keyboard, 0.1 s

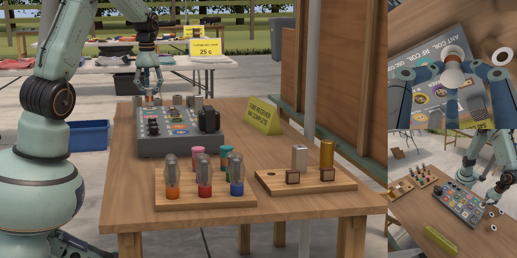R -175 325 1785, 0 100 -1, 74 0 67, 27, tips 0 -21 146, 18 11 147, -19 11 146. Base. Camera 459, 0 26 97, 100 2 0

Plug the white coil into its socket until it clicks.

> a1 f1 x15
